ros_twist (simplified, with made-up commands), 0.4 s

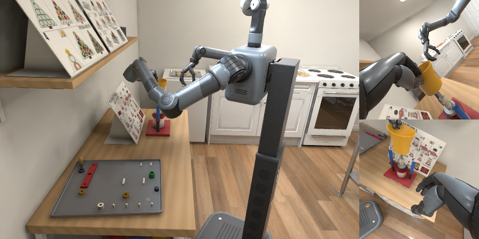R 515 -257 273, -32 13 -94, 83 51 -21, 40, tips 17 18 124, 26 75 125, 6 75 124, -15 75 121. L 590 43 321, 4 -58 -81, -5 81 -58, 0, tips 17 -40 123, 24 -53 125, 6 -54 124, -14 -42 56. Base. Camera -258 1271 739, 44 -81 -40, -87 -49 3

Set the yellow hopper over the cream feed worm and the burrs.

right_twist: {linear: {x: 0.000, y: 0.000, z: 0.000}, angular: {x: 0.00, y: 0.00, z: 0.00}}
right_gripper: {position: 0.040}
right_thumb: {thumb_x: 0.000, thumb_y: 0.000, thumb_z: 0.000}
right_index: {index_x: 0.000, index_y: 0.000, index_z: 0.000}
right_middle: {middle_x: 0.000, middle_y: 0.000, middle_z: 0.000}
right_ring: {ring_x: 0.000, ring_y: 0.000, ring_z: 0.000}
left_twist: {linear: {x: 0.003, y: -0.005, z: -0.205}, angular: {x: 0.01, y: 0.01, z: -0.01}}
left_gripper: {position: 0.000}
left_thumb: {thumb_x: 0.000, thumb_y: 0.000, thumb_z: 0.000}
left_index: {index_x: 0.000, index_y: 0.000, index_z: 0.000}
left_middle: {middle_x: 0.000, middle_y: 0.000, middle_z: 0.000}
left_ring: {ring_x: 0.000, ring_y: 0.000, ring_z: 0.000}
cmd_vel: {linear: {x: 0.000, y: 0.000}, angular: {z: 0.000}}
